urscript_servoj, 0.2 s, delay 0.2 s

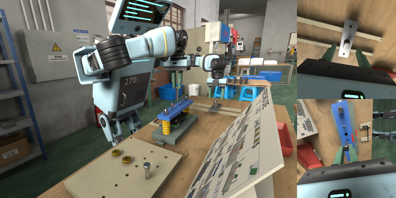R joints 117 20 -82 104 99 -99 -11, 422 -42 229, 0 -1 -100, -100 -9 0, 17. L joints 102 57 -86 101 85 -89 -41, 491 324 94, 0 0 -100, 100 9 0, 62. Torso joints 461. Base. Camera 784 -653 377, -64 71 -28, 75 66 -6
servoj([2.0394, 0.3546, -1.4240, 1.8087, 1.7296, -1.7344, -0.1862]) # right
rq_move(217) # right
servoj([1.7748, 0.9925, -1.4981, 1.7604, 1.4870, -1.5462, -0.7159]) # left
rq_move(112) # left
set_torso([0.461])
set_base([0.000, 0.000, 0.0000])

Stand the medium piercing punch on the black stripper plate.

servoj([2.0143, 0.3311, -1.4678, 1.8223, 1.6945, -1.6821, -0.1588]) # right
rq_move(255) # right
servoj([1.7761, 0.9941, -1.4970, 1.7621, 1.4876, -1.5466, -0.7161]) # left
